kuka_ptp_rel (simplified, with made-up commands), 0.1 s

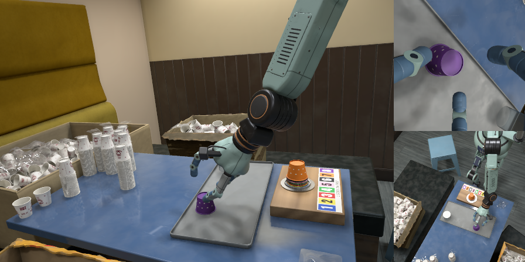R joints -27 59 87 59 -23 21, 617 255 79, 65 1 -76, 38 -86 32, 67, tips 0 -41 147, 36 21 147, -36 21 147. Torso joints 260. Camera 284 823 419, 50 -81 -29, -86 -49 -10

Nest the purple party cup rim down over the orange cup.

PTP_REL {A1 0.38, A2 1.62, A3 -2.32, A4 0.91, A5 0.52, A6 -1.32}
GRIP(58.9)
SET_thumb({thumb_x 0.0, thumb_y 1.3, thumb_z -1.0})
SET_index({index_x -3.9, index_y -2.4, index_z -1.0})
SET_middle({middle_x 3.6, middle_y -2.4, middle_z -1.0})
